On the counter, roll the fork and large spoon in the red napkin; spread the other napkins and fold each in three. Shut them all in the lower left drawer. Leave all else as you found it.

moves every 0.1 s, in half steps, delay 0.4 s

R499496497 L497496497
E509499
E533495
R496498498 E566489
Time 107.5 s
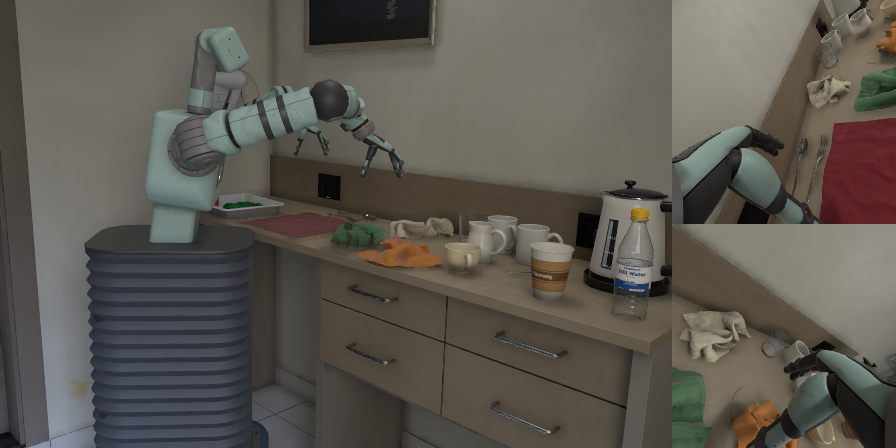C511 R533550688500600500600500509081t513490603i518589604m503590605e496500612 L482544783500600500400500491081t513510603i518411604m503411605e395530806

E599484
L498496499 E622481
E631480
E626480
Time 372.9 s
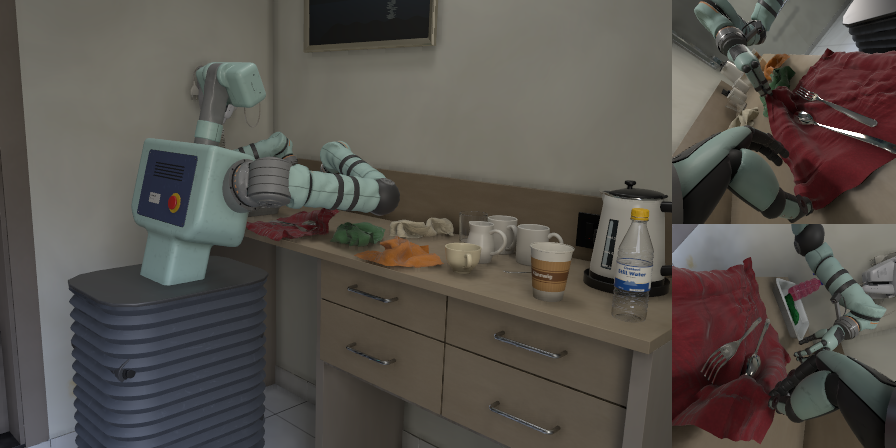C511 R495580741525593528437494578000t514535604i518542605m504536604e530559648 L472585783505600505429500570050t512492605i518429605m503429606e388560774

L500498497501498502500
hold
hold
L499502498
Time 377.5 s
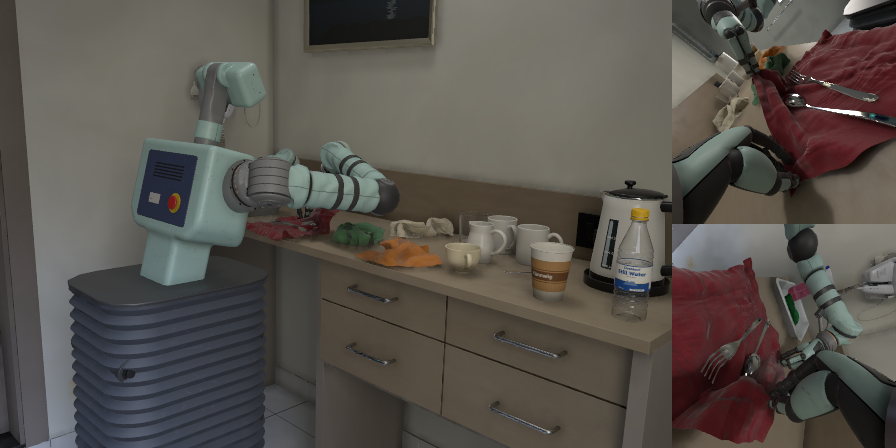C511 R495580741525593528437493578000t514535604i518542605m504536604e530559648 L475599784500600500429500570005t513465605i518440605m503455606e395566772

Lt503473487
Lt501478489
hold
Lm500510495
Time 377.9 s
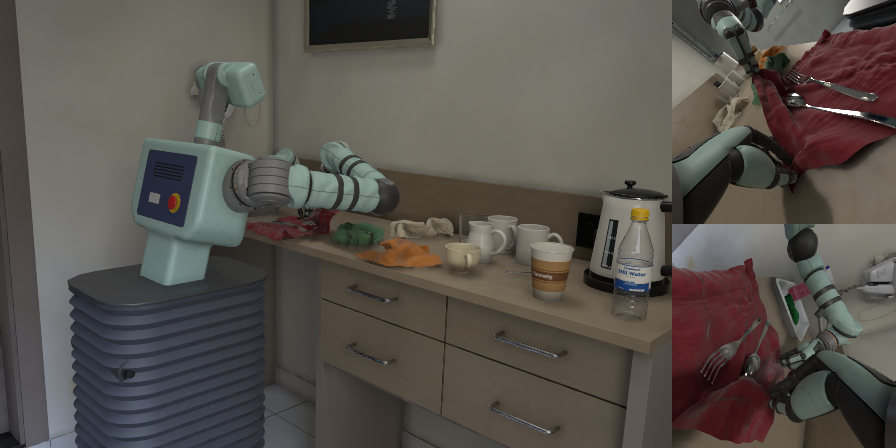C511 R495580741525593528437493578000t514535604i518542605m504536604e530559648 L475599784500600500429500570000t514459603i518444605m504455606e395566772

hold
hold
Lt501479489i499516495
hold
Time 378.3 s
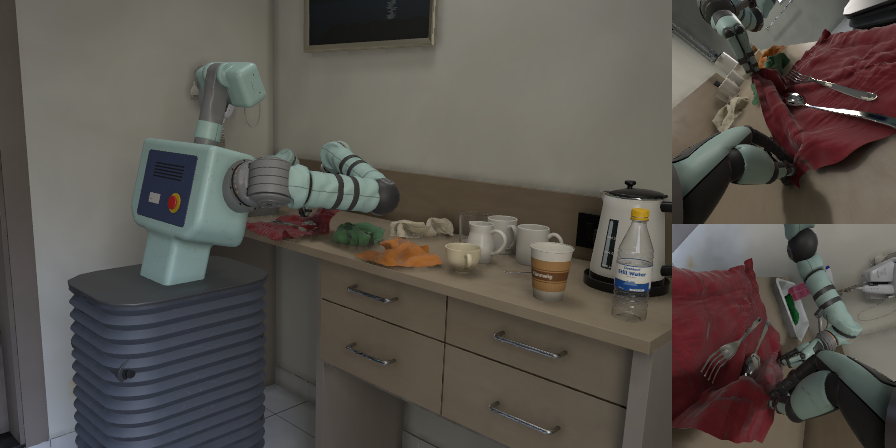C511 R495580741525593528437494578000t514535604i518542605m504536604e530559648 L475599784500600500429500570000t515454603i518444605m504460605e395566772

hold
hold
Lt502481489i500517494
hold
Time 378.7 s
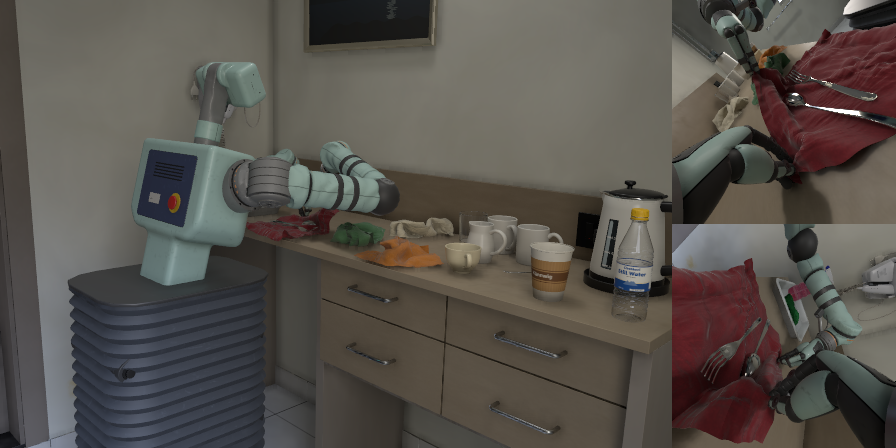C511 R495580741525593528437494578000t514535604i518542605m504536604e530559648 L475599784500600500429500570000t515453603i517443605m504465602e395566772

hold
hold
Li499515495
hold
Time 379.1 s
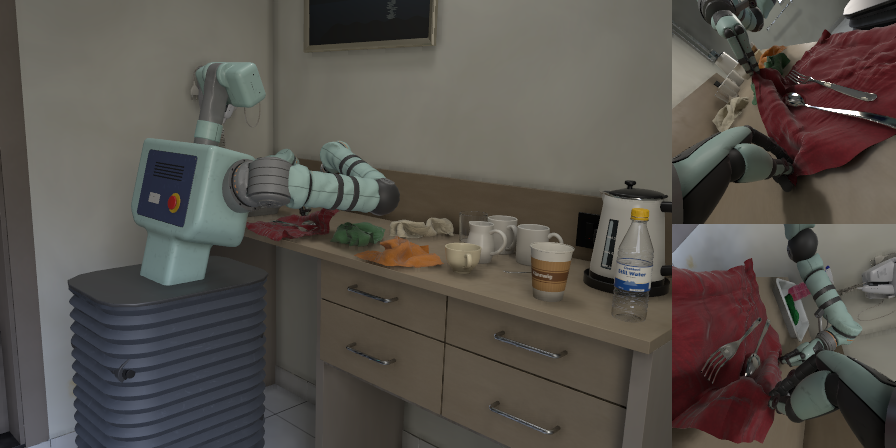C511 R495580741525593528437494578000t514535604i518542605m504536604e530559648 L475599784500600500429500570000t513448600i518445604m504468601e395566772

hold
L496494498502500499500t503487492
L495486497503500497500
L492476494505500496500
L491468492508500493500
L489466491508500491500
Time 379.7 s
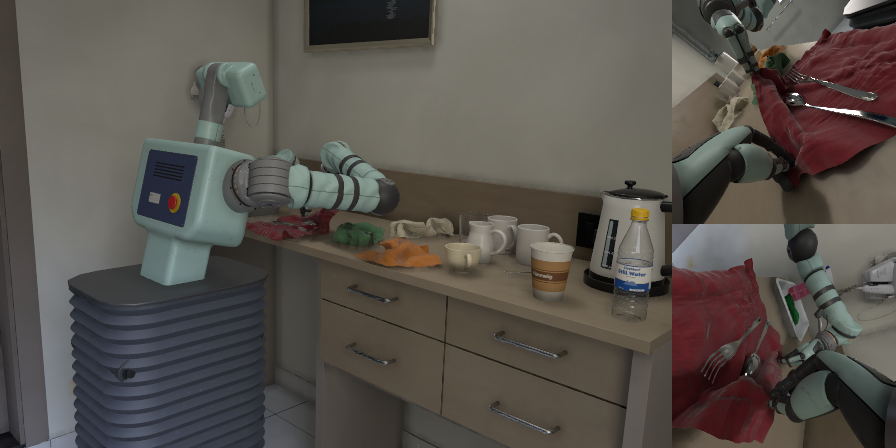C511 R495580741525593528437494578000t514535604i518542605m504536604e530559648 L475599784500600501429500570000t513447600i518446604m504468601e394566772

L487468491508500491500
L484470487508500491500
L481470487508502491500t503490492m500499500
L480470486511500491500
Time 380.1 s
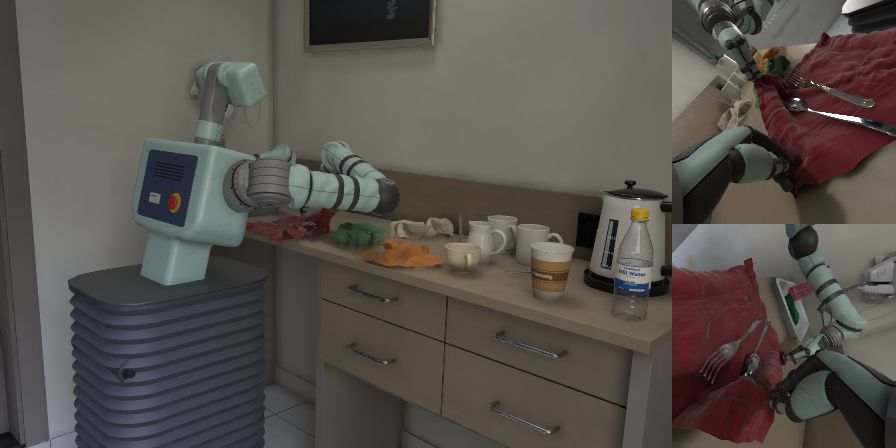C511 R495580741525593528437494578000t514535604i518542605m504536604e530559648 L473593783505600505428500570000t513447600i518446604m504468601e390564773

L480472486511500491500
L477476486509500489500t502493494i499512496m500498500
L476478484509500489500t501501499i499506499m499496502
L476482484509500489500t500508502i500500501m499493503
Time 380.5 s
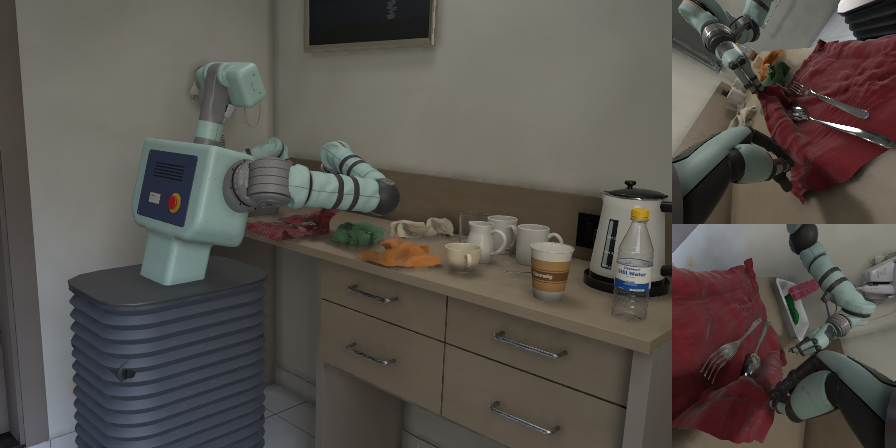C511 R495580741525593528437494578000t514535604i518542605m504536604e530559648 L469587781513598513429500570000t513448599i518446604m504467601e382563774

L476486481508502491500t499511503i500498501m499492504
L481488484506502492500t499509503
L488490489505500496500
L493496492502500499500
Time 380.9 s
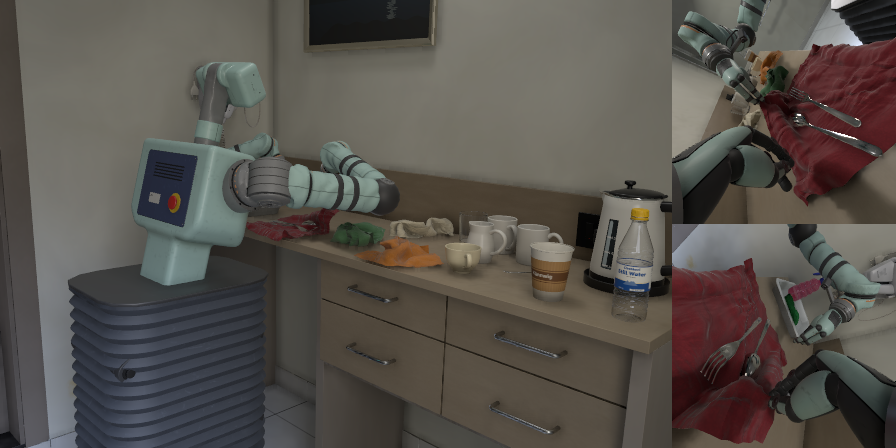C511 R495580741525593528437494578000t514535604i518542605m504536604e530559648 L465583779520596520429500570000t513450599i518446605m504467600e375563774

Lm500498501
Lt498507503i499505501m500497502
Li499505500
L500496497t498514503m500490501
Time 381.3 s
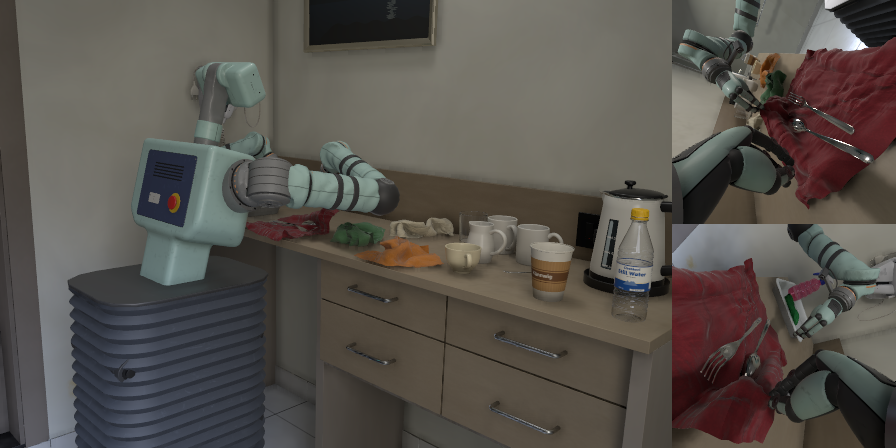C511 R495580741525593528437494578000t514535604i518542605m504536604e530559648 L461581777524594524429501570000t514457601i519444605m503461603e369562773

L502496499501498502500t498518501i500497499m499483501
L503496497500494503500t498522501i500490500m500481501
L506494498497488505500t499521500i500485500m500482500
L510494496497482508500t500517500i500486500m500485500
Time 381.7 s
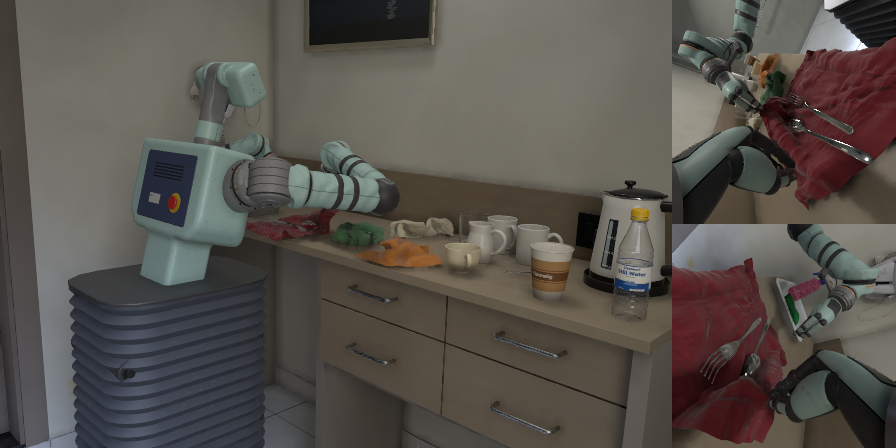C511 R495580741525593528437494578000t514535604i518542605m504536604e530559648 L461581777524594523429501570000t513462603i518449606m503459604e368563773

L515494495498476513500m500490500
L517492496496472514500t501505500
L519492497495470515500
L519494497496470517500
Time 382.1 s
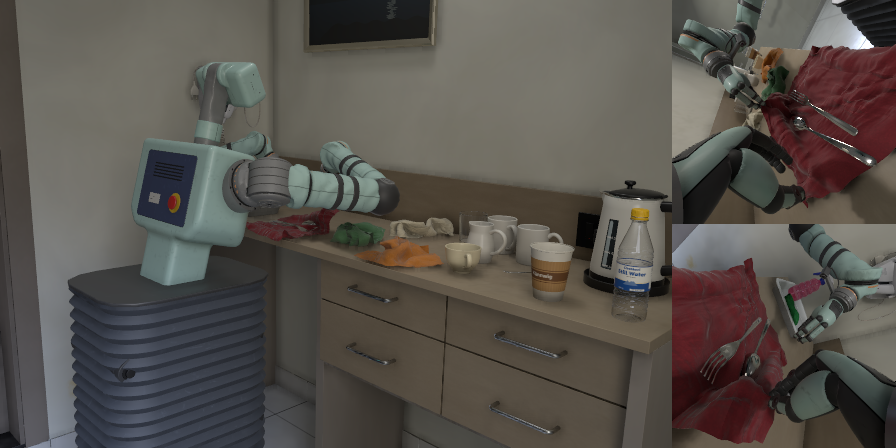C511 R495580741525593528437494578000t514535604i518542605m504536604e530559648 L462581777520595524424499565032t511483604i518438606m503439605e369561773

L519492497496470517500
L519492497495470515500
L520494499495468515500
L520494499496468517500
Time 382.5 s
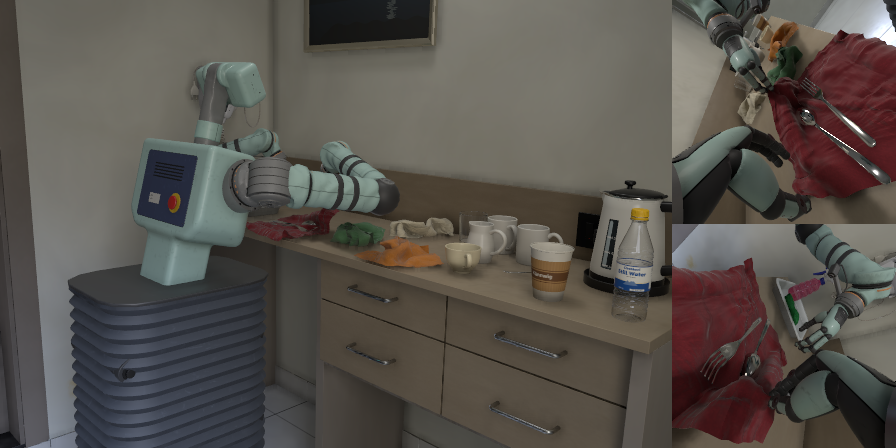C511 R495580741525593528437494578000t514535604i518542605m504536604e530559648 L466581777503597523413492548047t512491604i518431605m503432605e375557775

L519494497496470517500
L517494498495470515500
L518498500493468514500
L517502501492468512500
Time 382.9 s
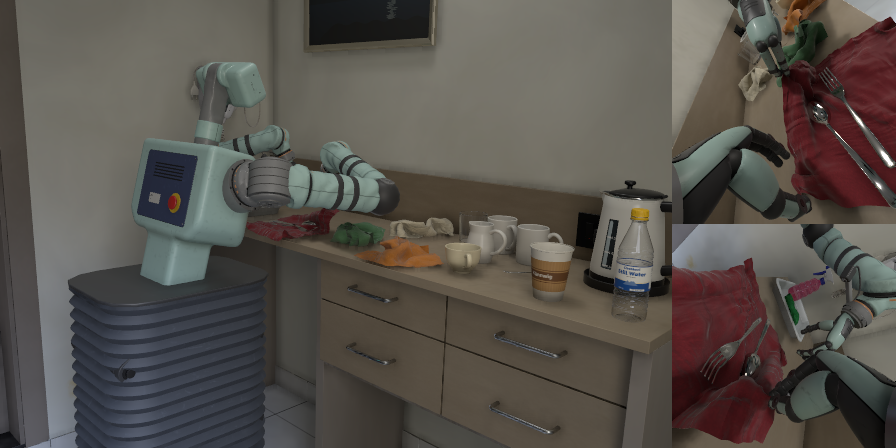C511 R495580741525593528437494578000t514535604i518542605m504536604e530559648 L470580777484597517405480523047t512491604i518431605m503431605e385551775

L515506503492468512500
L515506503492468512500
L515506503491470511500
L515506503491470511500
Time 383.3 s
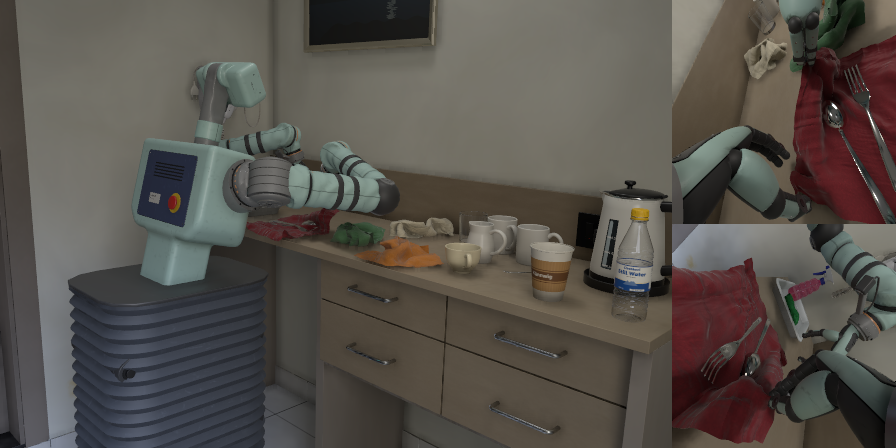C511 R495580741525593528437494578000t514535604i518542605m504536604e530559648 L473580777471595507404471504047t512491604i518431605m503431605e392548775

L515506503492468512500
L514508501492468512500
L514508501492468512500
L514506504492468512500
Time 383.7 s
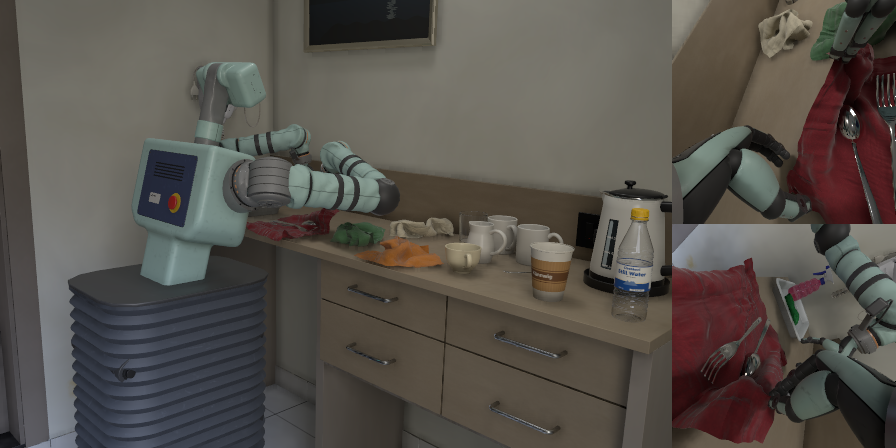C511 R495580741525593528437494578000t514535604i518542605m504536604e530559648 L477582778461592490410460482047t512491604i518431605m503431605e401545773

L513510502494472511500
L510514499494476508500
L503522497497486505500
L497528497
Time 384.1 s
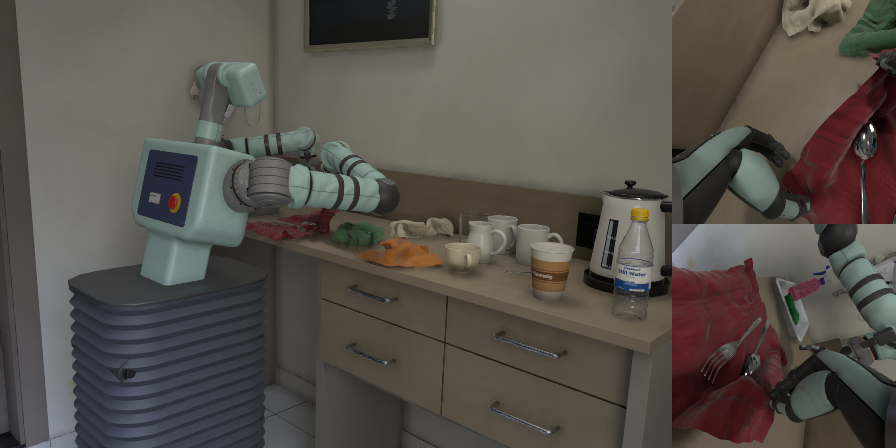C511 R495580741525593528437494578000t514535604i518542605m504536604e530559648 L480584778457587475420451465047t512491604i518431605m503431605e406543772

L496526495
L496520495
L496514495
L497506497
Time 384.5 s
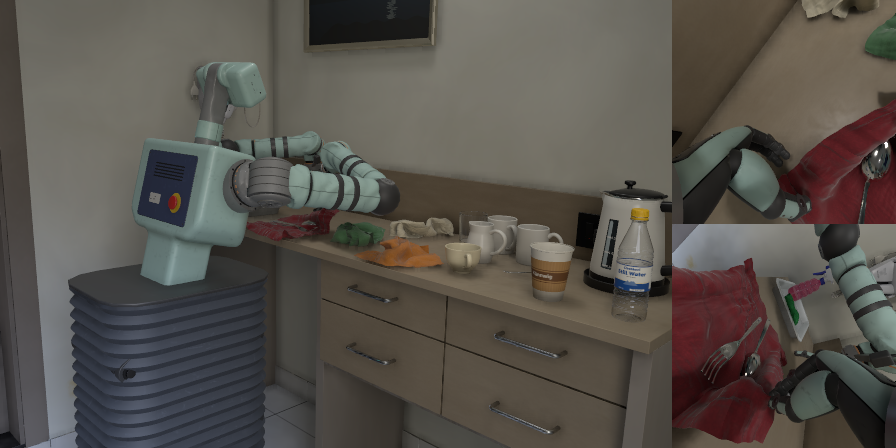C511 R495580741525593528437494578000t514535604i518542605m504536604e530559648 L482589778456583466429445457047t512491604i518431605m503431605e411544770

L499500498
hold
hold
L493498492
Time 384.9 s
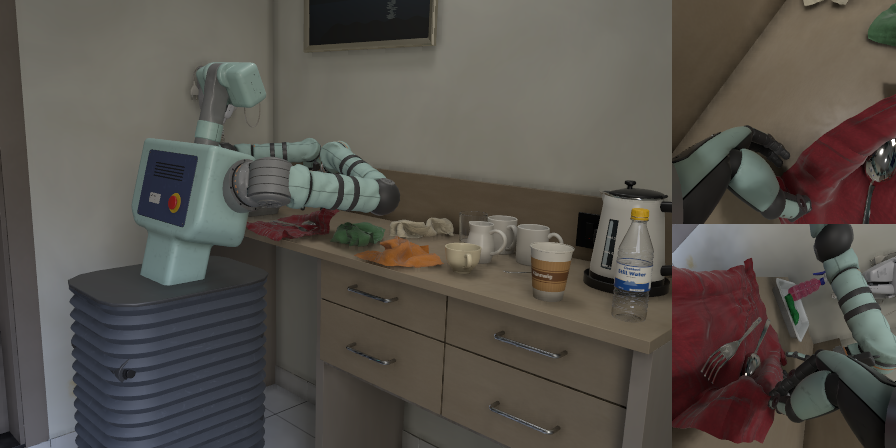C511 R495580741525593528437494578000t514535604i518542605m504536604e530559648 L482594778456583466429445457047t512491604i518431605m503431605e410547770

L488498486
L485498486
L484500485
L485500486
L490498488
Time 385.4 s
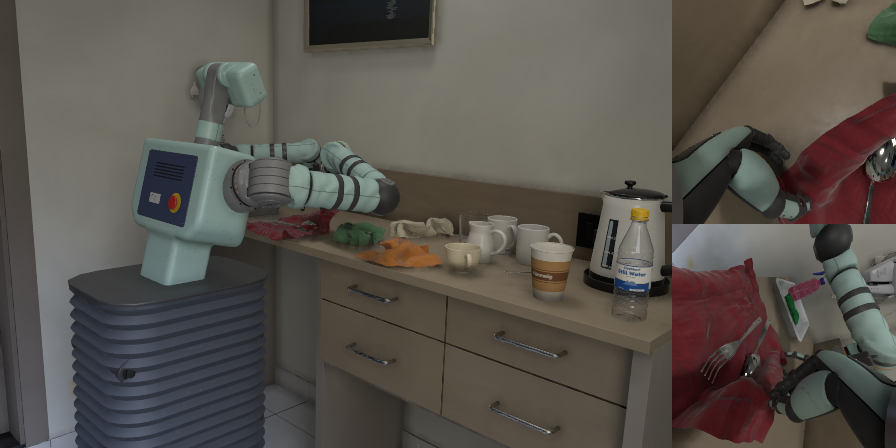C511 R495580741525593528437494578000t514535604i518542605m504536604e530559648 L481594777457583466429445456047t512491604i518431605m503431605e409547771

L493496492
hold
hold
Lt500496500i500503500m500503500
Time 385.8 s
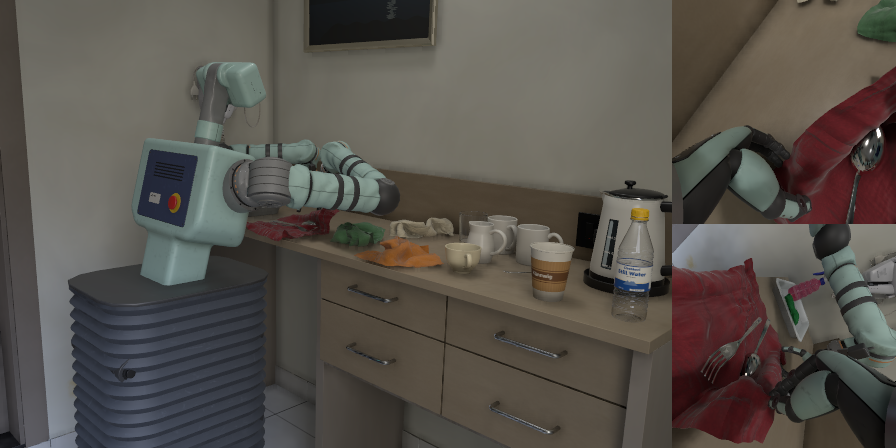C511 R495580741525593528437494578000t514535604i518542605m504536604e530559648 L478595774457583466429445457047t512491604i518431605m503431605e406547772

Lt500494500i500505500m500505500
hold
Lt500495500i500505500m500505500
Lt500496500i500505500m500505500
Lt500496500i500506500m500505500
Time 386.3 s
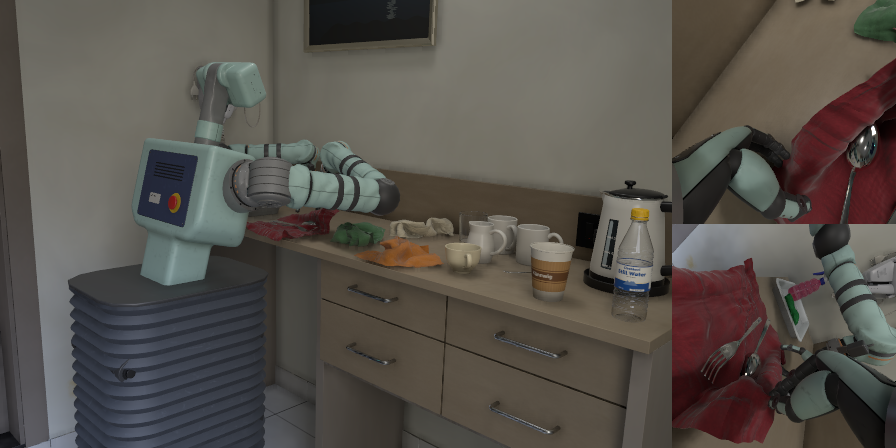C511 R495580741525593528437494578000t514535604i518542605m504536604e530559648 L477595774456583466429445457046t512490604i518432605m503432605e405547772

Lt500496500i500506500m500505500
Lt500496500i500506500m500505500
Lt500496500i500506500m500505500
Lt500496500i500506500m500505500
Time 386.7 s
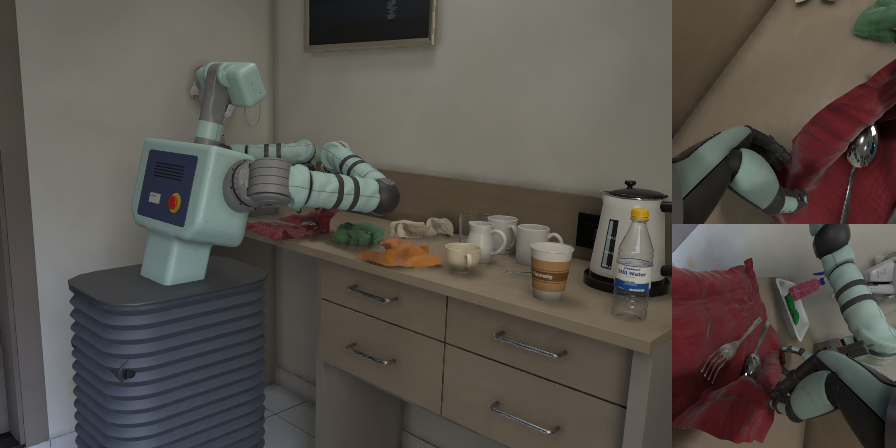C511 R495580741525593528437494578000t514535604i518542605m504536604e530559648 L477595774456583466429445457034t512484604i518438605m503438605e405547772

Lt500496500i500506500m500505500
Lt500496500i500506500m500505500
Lt500496500i500506500m500505500
Lt500496500i500506500m500505500
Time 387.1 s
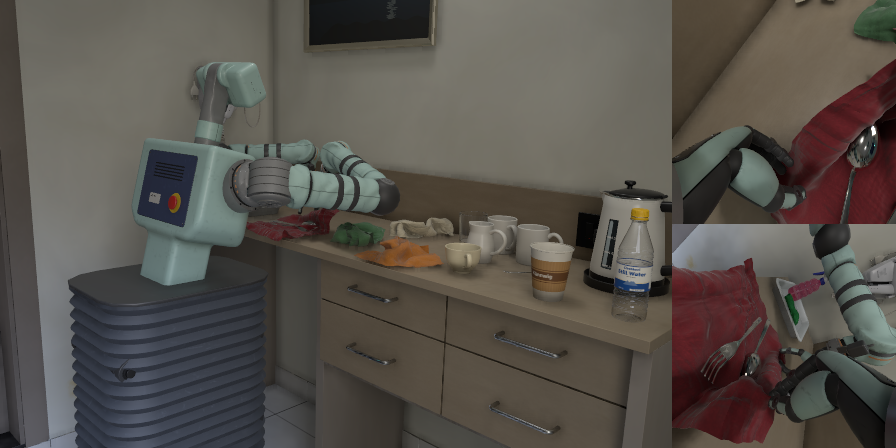C511 R495580741525593528437494578000t514535604i518542605m504536604e530559648 L477595774456583466429445457023t513480604i518445606m503444605e405547772

Lt500496500i500507500m500505500
Lt500495500i500507499m500505500
Lt500495500i500506498m500505500
Lt500495500i500505498m500505500
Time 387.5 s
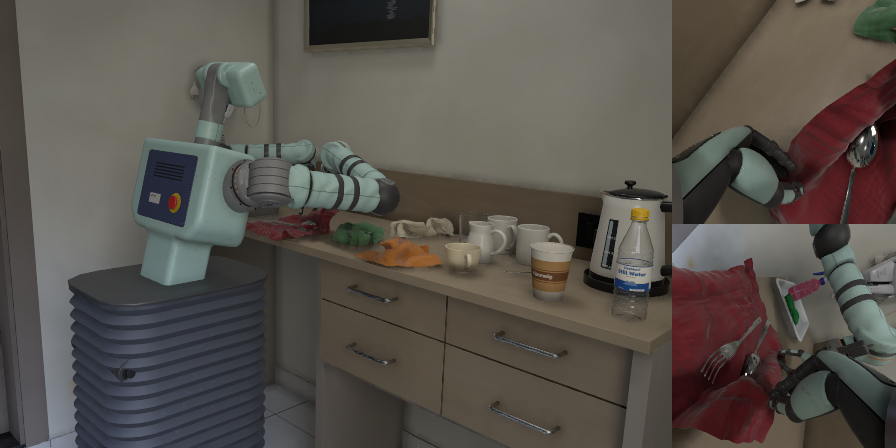C511 R495580741525593528437494578000t514535604i518542605m504536604e530559648 L477595774456583466429445457012t513476604i518452606m503450605e405547772

Lt500495500i500503499m500505500
Lt500495500m500505500
Lt500494500
Lt500493500
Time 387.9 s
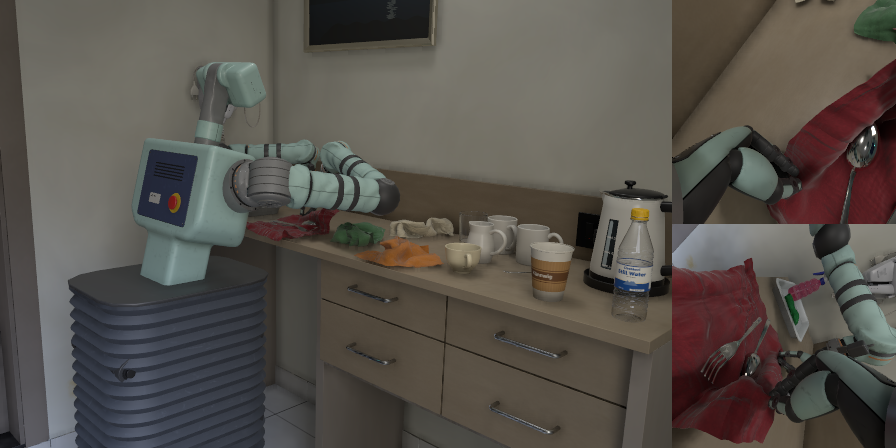C511 R495580741525593528437494578000t514535604i518542605m504536604e530559648 L477595774456583466429445457001t513471604i518459605m503456605e405547772

Lt500492499
Li499503499m500502499
Lt501487496i498508497m501504498
Lt502480492i498512494m501506496
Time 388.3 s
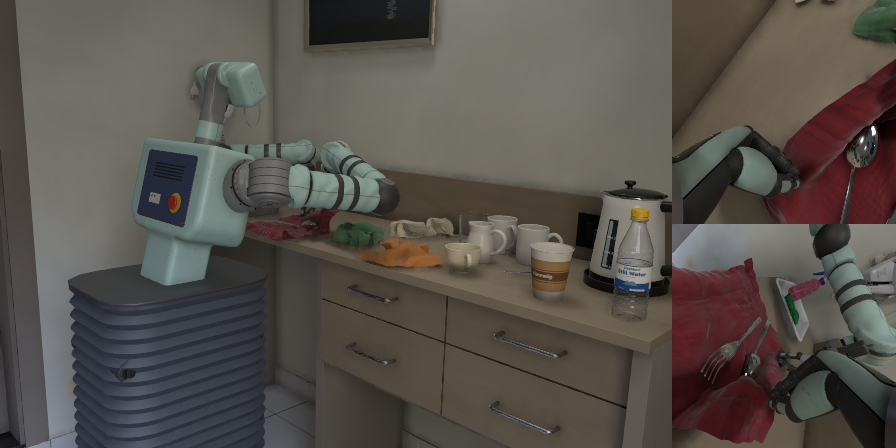C511 R495580741525593528437494578000t514535604i518542605m504536604e530559648 L477595774456583466429445457000t512468605i518460605m503461606e405547772

Lt503475489i498516492m501508495
hold
Lt504477490
Li498516492
hold
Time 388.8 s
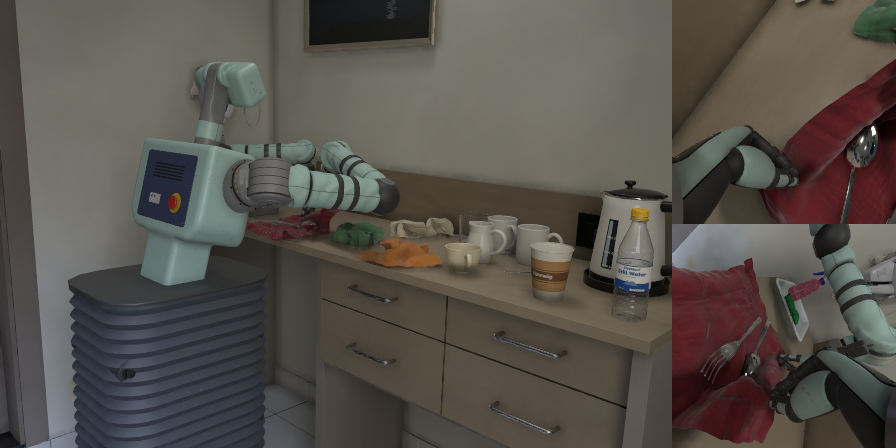C511 R495580741525593528437494578000t514535604i518542605m504536604e530559648 L477595774456583466429445457000t511463605i517460605m504462605e405547772

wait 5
L496490495502500496500
L493482495505502490500
L490472495508504485500
L486466493510504484500
L483468493511504482500
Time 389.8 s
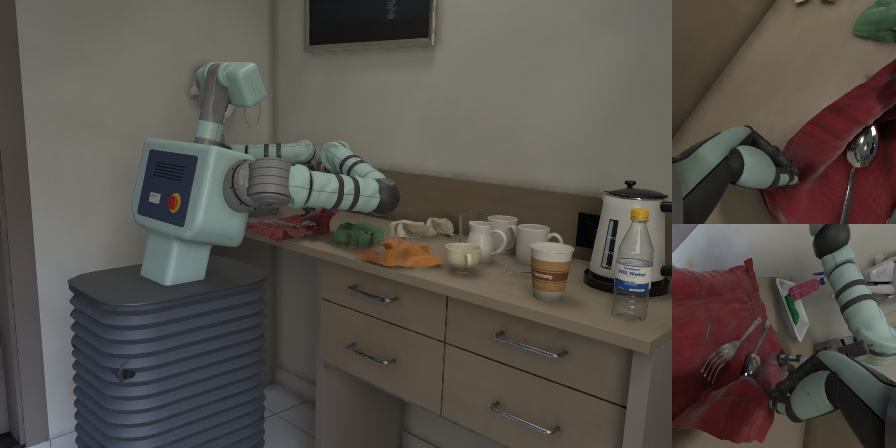C511 R495580741525593528437494578000t514535604i518542605m504536604e530559648 L477595774456583466429445457000t513464605i518460605m506462605e405547772

L482472492510504481500t500499499i499499500m498496500
L478474490509506479500t499500499i500498501m497495501
L475476490510506481500t499500499
L474476488510506481500t499498498i500501499m498498500
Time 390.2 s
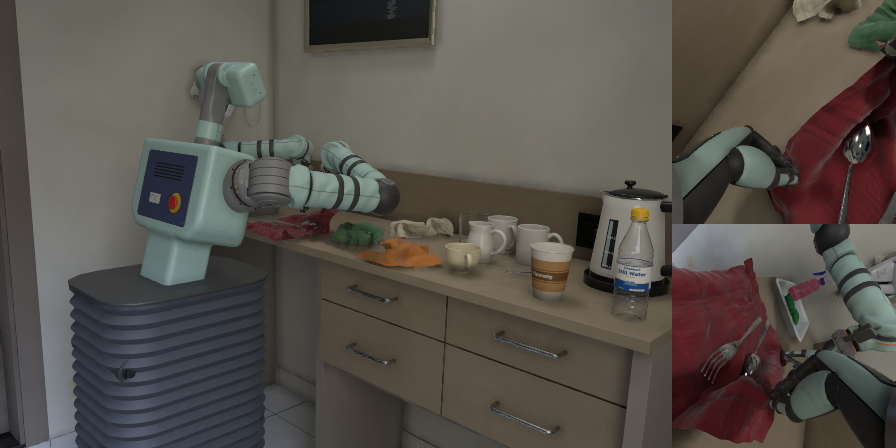C511 R495580741525593528437494578000t514535604i518542605m504536604e530559648 L475589773466590473422457455000t513464605i518460605m506462605e396545774

L475478487510506481500t500497499i500502499m499500500
L481480490507504483500t500496498i500503499m500501499
L486484493505504488500t501495498
L492492494503502495500
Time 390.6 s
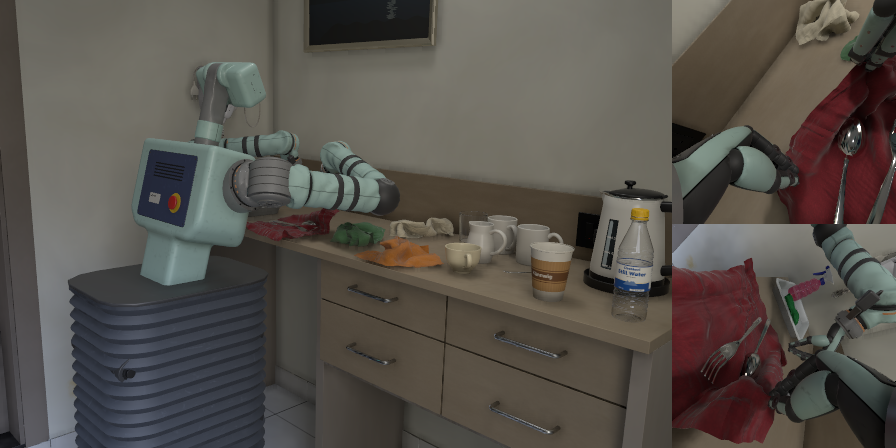C511 R495580741525593528437494578000t514535604i518542605m504536604e530559648 L472585772478596481415471456000t512465605i518456606m504458606e388544775

Lt501496499i499503499m500501500
hold
hold
L502498499500504500500t501498500i500501500m500499500
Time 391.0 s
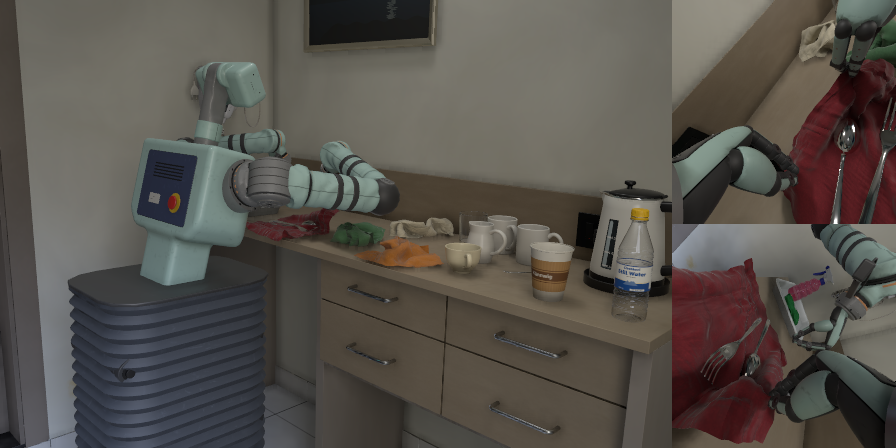C511 R495580741525593528437494578000t514535604i518542605m504536604e530559648 L468581771490599488411486458000t512464604i519457606m503458605e377544775

L502498499502508499500t500509501i500491502m500491501
L503498500502512499500t500520501i502481501m499480501
L504500502500518497500t500523499i500479500m501479500
L507502505502526496500t500518499i499483499m501486499
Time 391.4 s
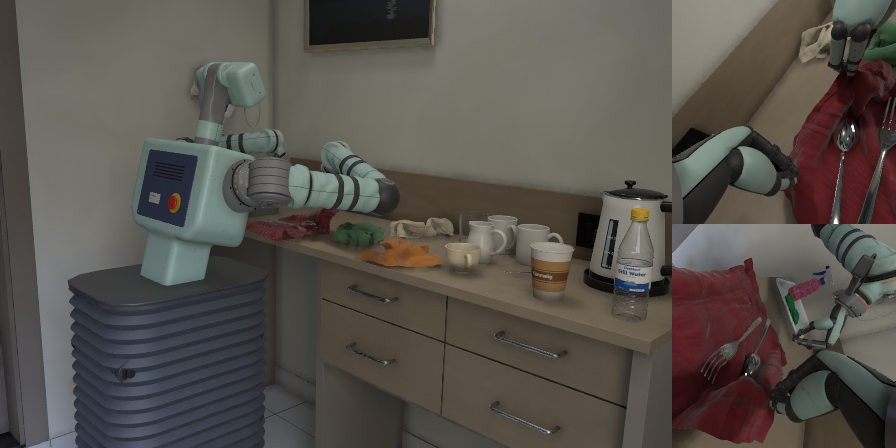C511 R495580741525593528437494578000t514535604i518542605m504536604e530559648 L468581770490599488410486458000t512464604i518457606m503458605e378544775

L508502506505530496500i499490498m501492499
L508502503505532496500t501503500i499496499
L510502502503532495500
L508504503502532496500m500499500
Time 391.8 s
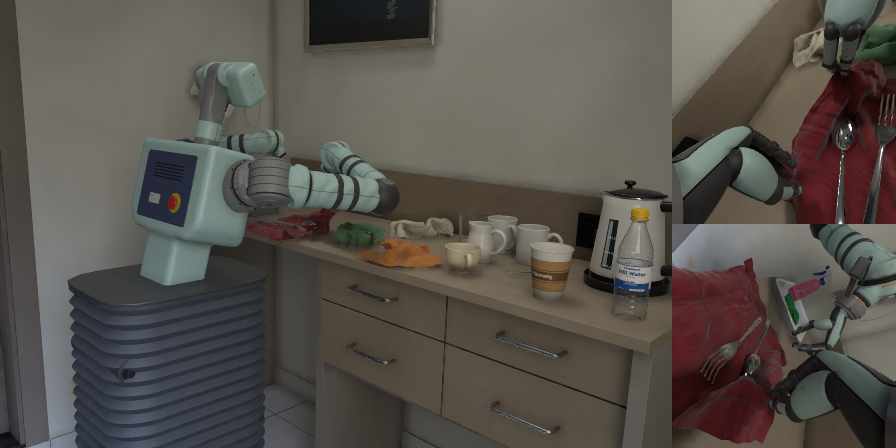C511 R495580741525593528437494578000t514535604i518542605m504536604e530559648 L469582771490599489406487469029t512482605i519440607m503440606e378546775

L507502505502532496500
L508502503503532495500
L508502503505532496500
L508502503505532496500
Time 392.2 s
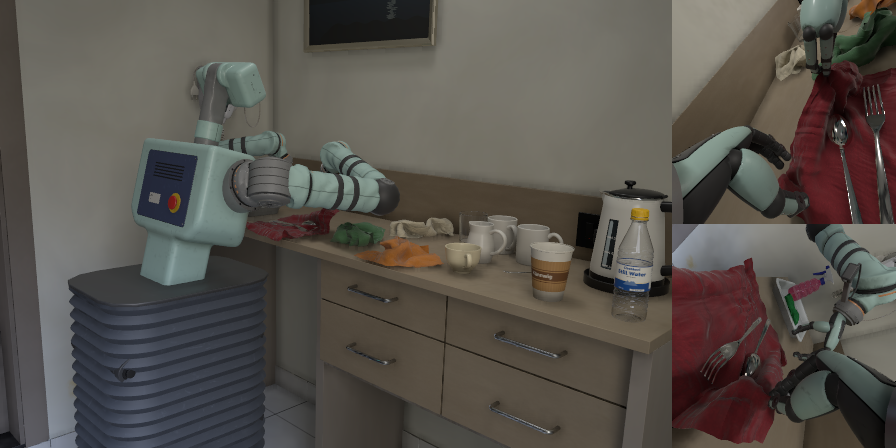C511 R495580741525593528437494578000t514535604i518542605m504536604e530559648 L471583773491599494401491493040t512487604i518434606m503435605e379550775

L508504503503532495500
L510504505502532496500
L508508506502532496500
L508512506500532497500
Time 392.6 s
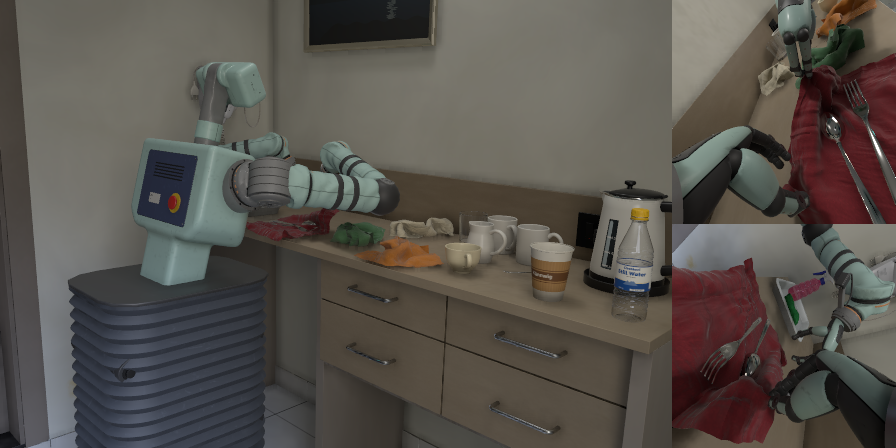C511 R495580741525593528437494578000t514535604i518542605m504536604e530559648 L473584775494600498402494517040t513487604i518434606m503435605e382553775

L510516505500532497500
L510518505500532497500
L508518506499530498500
L505518503499524498500
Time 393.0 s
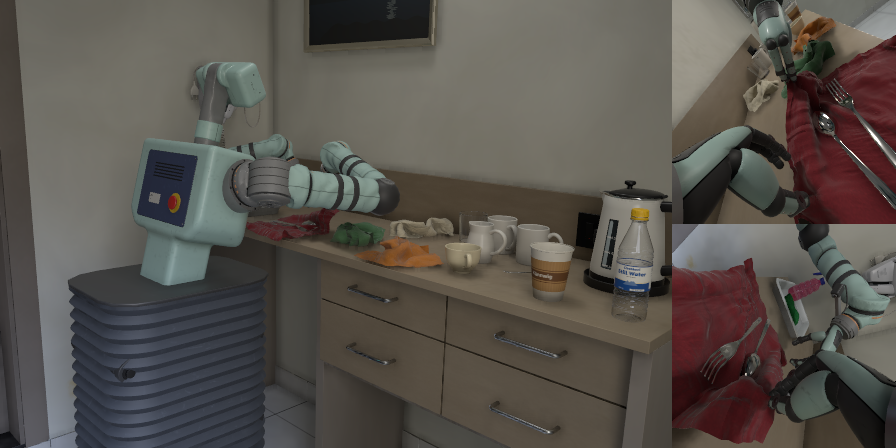C511 R495580741525593528437494578000t514535604i518542605m504536604e530559648 L475586776497600501408497538040t513487604i518434606m503435605e385556775

L504522502500518497500
L503524500502510499500
L500522497
L499518498
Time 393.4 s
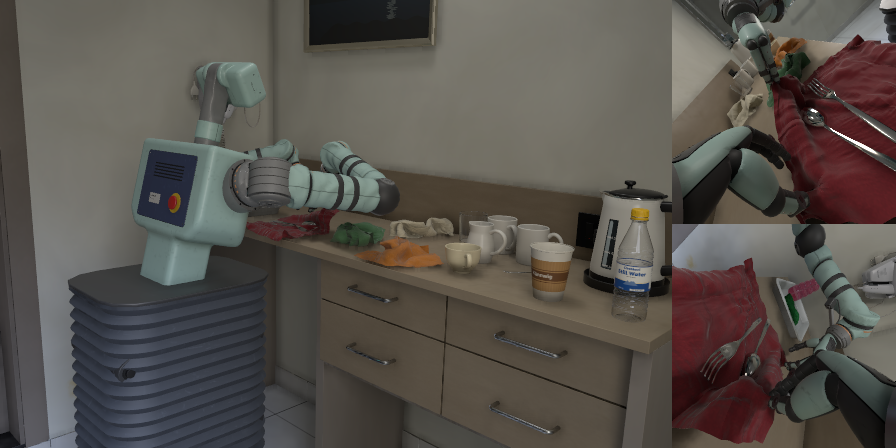C511 R495580741525593528437494578000t514535604i518542605m504536604e530559648 L477591778499600500421499562040t513487604i518434606m503435605e393561774

L499516498
L500510497
L500504497
Lm500499500
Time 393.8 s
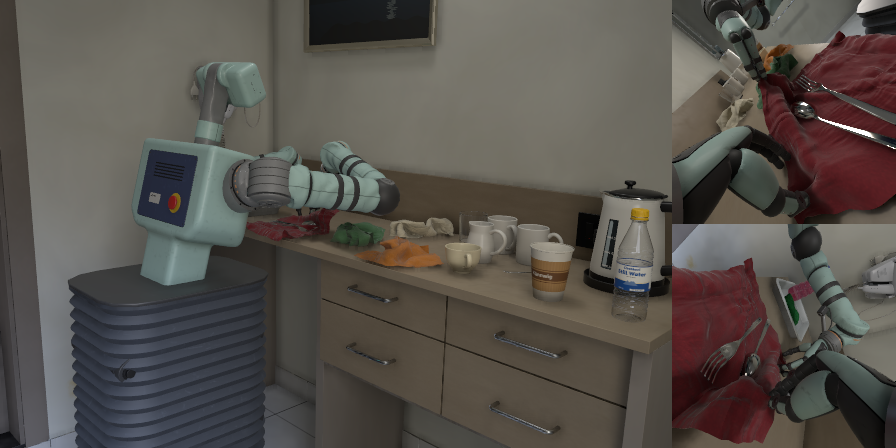C511 R495580741525593528437494578000t514535604i518542605m504536604e530559648 L478597779500600500425500567040t513487604i518434606m503435605e394564773

L499504498
hold
hold
Lt500495500i500505500m500505500
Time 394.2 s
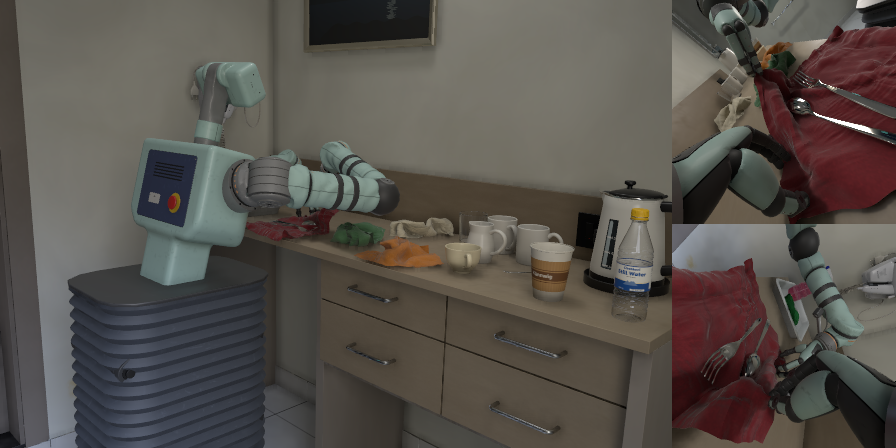C511 R495580741525593528437494578000t514535604i518542605m504536604e530559648 L478599779500600500425500566040t513487604i518434605m503435605e394565773

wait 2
Lt500496500i500506500m500505500
Lt500496500m500505500
Lt500496500i500506500
Lt500496500i500506500m500505500
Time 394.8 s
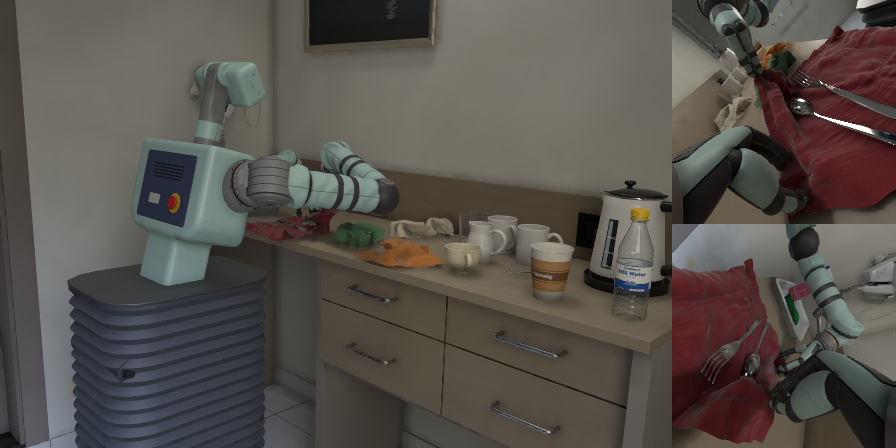C511 R495580741525593528437494578000t514535604i518542605m504536604e530559648 L478599778500600500425500566034t513484604i518437606m503438605e394565773

Lt500496500i500507500m500505500
L497506500t500495500i500502499m500505500
Lt500495500m500505500
Lt500495500m500505500
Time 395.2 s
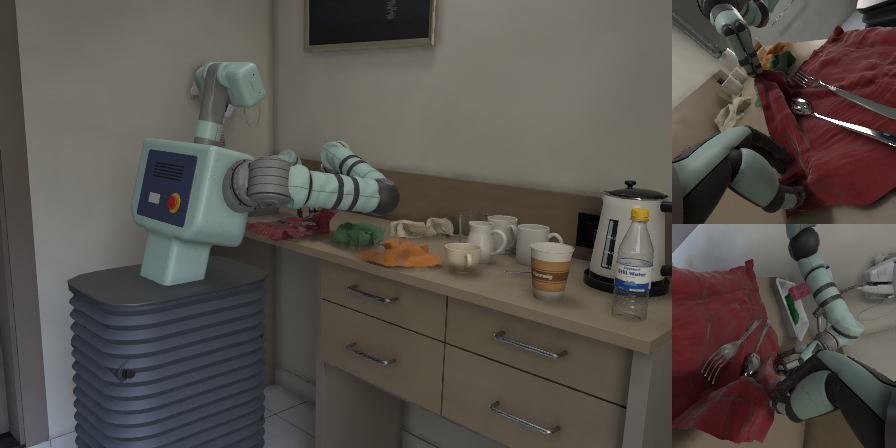C511 R495580741525593528437493578000t514535604i518542605m504536604e530559648 L478599778500600500425500566027t513481605i518439606m503443605e394565773

Lt500495500i500501500m500505500
Lt500495500i500499500m500505500
Lt500495500i500499500m500505500
Lt500495500m500501500
